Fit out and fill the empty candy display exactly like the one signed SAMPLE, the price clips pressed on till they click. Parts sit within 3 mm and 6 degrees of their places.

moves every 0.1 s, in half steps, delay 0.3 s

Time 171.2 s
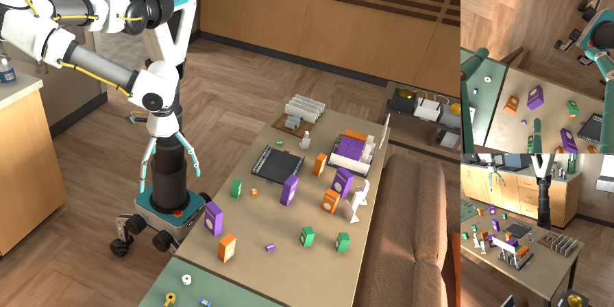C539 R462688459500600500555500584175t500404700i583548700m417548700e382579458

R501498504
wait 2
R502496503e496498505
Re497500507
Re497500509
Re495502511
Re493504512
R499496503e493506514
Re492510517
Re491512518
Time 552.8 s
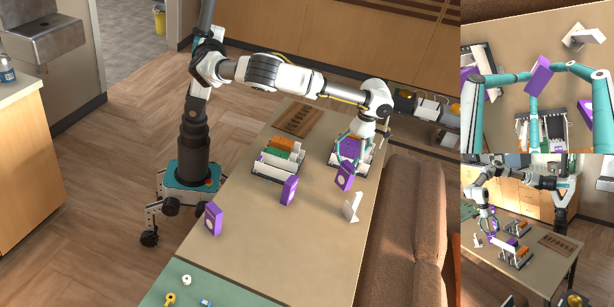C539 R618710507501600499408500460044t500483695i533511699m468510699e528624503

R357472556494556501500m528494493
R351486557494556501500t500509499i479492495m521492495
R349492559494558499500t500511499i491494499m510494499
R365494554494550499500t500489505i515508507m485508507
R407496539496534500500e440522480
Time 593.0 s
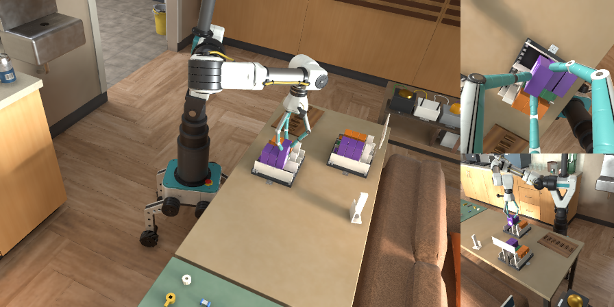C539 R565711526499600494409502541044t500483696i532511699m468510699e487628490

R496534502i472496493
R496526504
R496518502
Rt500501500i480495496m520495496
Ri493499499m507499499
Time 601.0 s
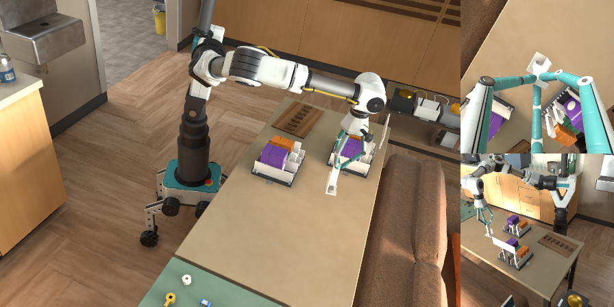C539 R603703496496600497405497530006t500493697i509505698m490505698e516620500

R399492594497514506500e447498491
R423510572499510506500
R450522547
R474520525500504502500i472490488
R489514511500502502500
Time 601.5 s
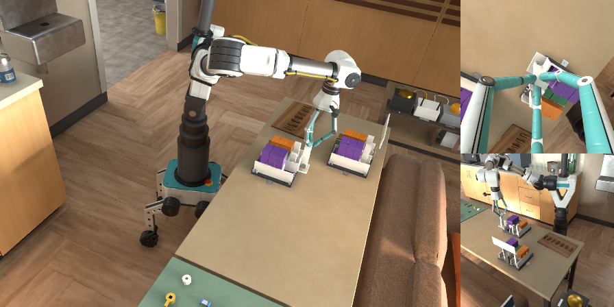C539 R581698516491599494409494540006t500493698i509505698m490505698e502615499

hold
Rm528490488
hold
hold
hold
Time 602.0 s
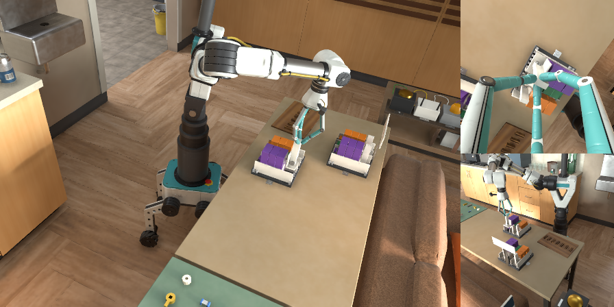C539 R575702522489599494410493543006t500493697i509505698m490506698e499616498

Rt500513495i471491487
hold
R500498502
hold
hold
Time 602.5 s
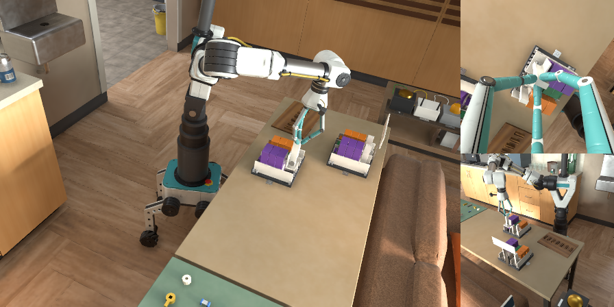C539 R575702522489599494410492543006t500494697i509506698m490506699e499616498

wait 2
R493502507500498500500t500512496i472491488m528490488
R489510509500496502500
R487514509
R489514509t500511496m529490487
R493508511
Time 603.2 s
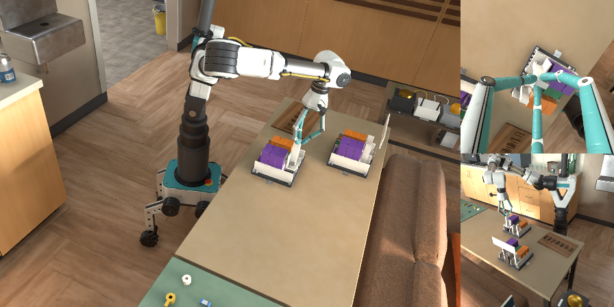C539 R575702522489599494410492543006t500494698i509506698m490506699e499616498

R499504512
hold
R501500508
R498502502502500500500
R496506498504500498500
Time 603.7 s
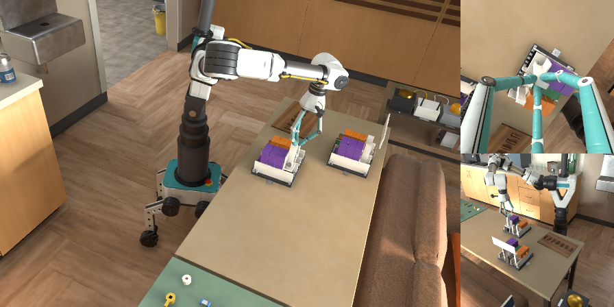C539 R574704523488599494410491542006t500494698i509506698m490507699e500616497

R493512493508500497500
R491518487512500495500t500510496i471491487m529491487
R488526485513500493500
R486532485513500493500
R489536491
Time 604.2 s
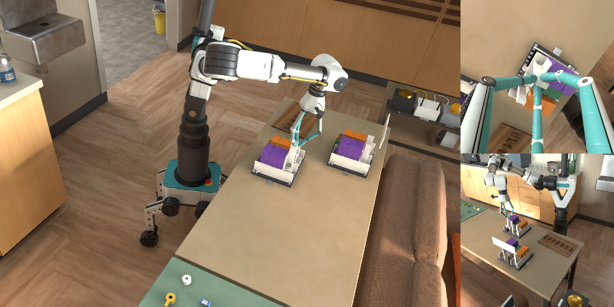C539 R573706523489599497409491541006t500494698i509506698m490507699e498619495

R491536495
R496532500t500509497i471492487
R498528502
R500518502
R500510500t500507498i478493491m522493491
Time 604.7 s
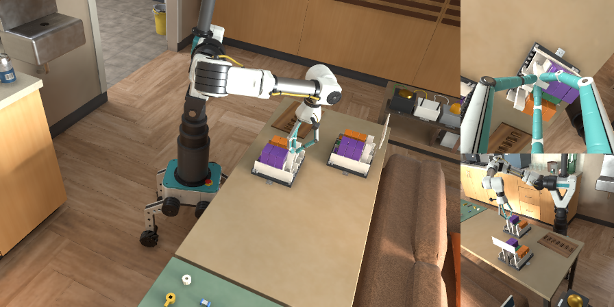C539 R572713521492600503409491541007t500494698i509506698m490507699e494628491

Rt500502499i492498497m508498497
Rt500499500i500501500m499500500
Ri501501500m499501500
Rt500498500i501501500m499501500
Rt500498500i501501500m499501500
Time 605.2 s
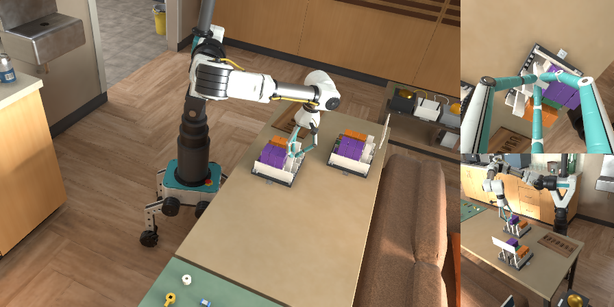C539 R572716521492600503409491541008t500493698i510507699m489507699e494628491

Rt500492500i505503500m496502500
Rt500492501i505502500m495502500
Rt500493501m497501500
Rt500496501
hold
hold
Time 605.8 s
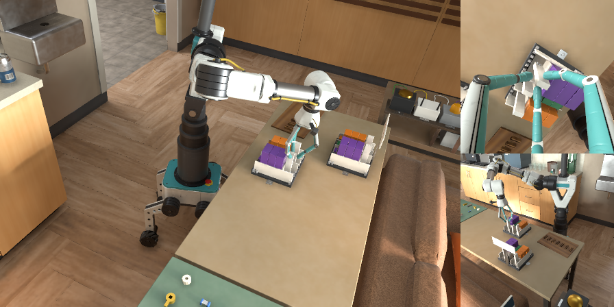C539 R572716521492600503409491541024t500483699i516510699m483510699e494628491

R496482502
R488466503500502500500
R463444508500512500500
R431432511498522500500t500496500i503501500m497501500e432536485
R409442513498528500500t500491500i508504500m492504500e419570474
R401460514498530502500t500486500i512507500m488507500e415568478
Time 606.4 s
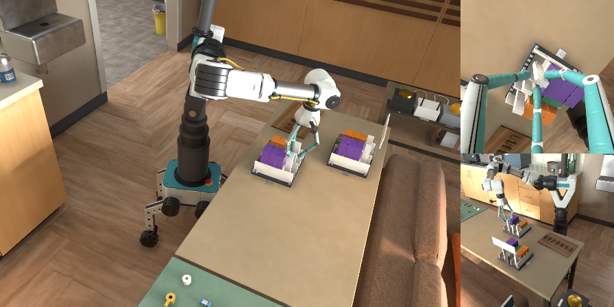C539 R571713521492600503410491542026t500481699i516510699m483510699e492628491

R403478514498530502500t500487500i512507500m488507500e413524499
R393488515496534504500e390462527
R371492517496542504500e363428554
R353494519496546502500
R347496519496546502500
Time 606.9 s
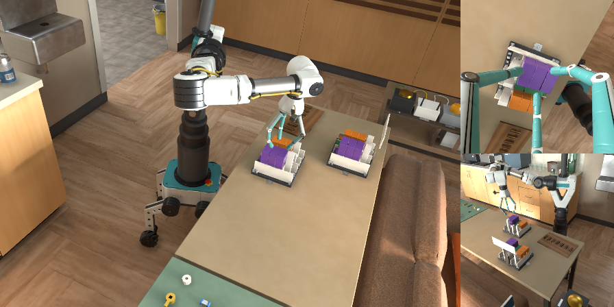C539 R553705523493600504420492559058t500464699i531518699m469518699e475634489

R367496517498540502500
R397498516500530502500
R435498510500518502500
hold
R484498504
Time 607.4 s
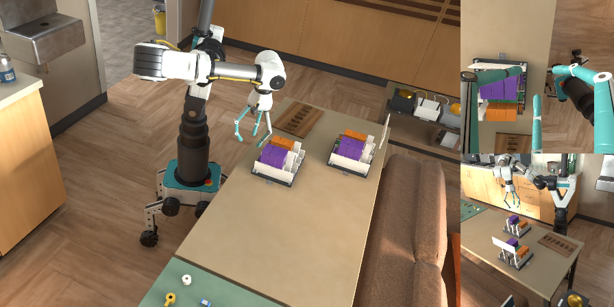C539 R527704525493600503439493579060t500464699i532518699m468518699e446622503

hold
hold
hold
hold
hold
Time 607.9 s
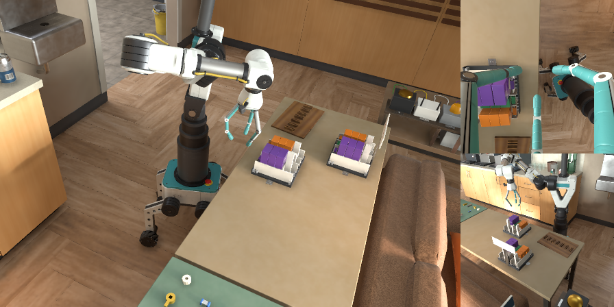C539 R523705526492600504442492581060t500464699i532518699m468518699e442621507

hold
hold
hold
hold
hold
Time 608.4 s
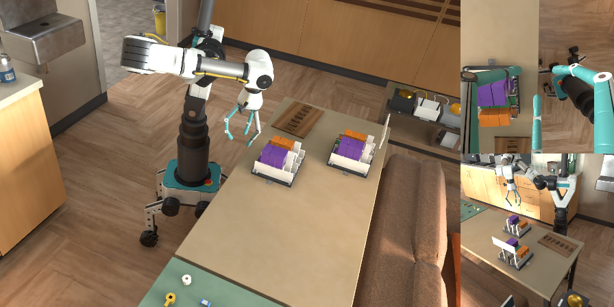C539 R523705526492600504442492581060t500464699i532518699m468518699e442621506

hold
hold
hold
hold
hold
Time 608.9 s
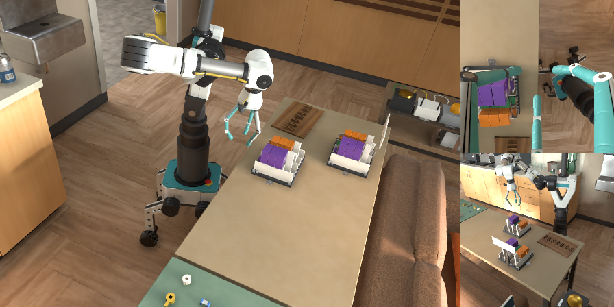C539 R523705526492600504442492581060t500464699i532518699m468518699e442621506

done
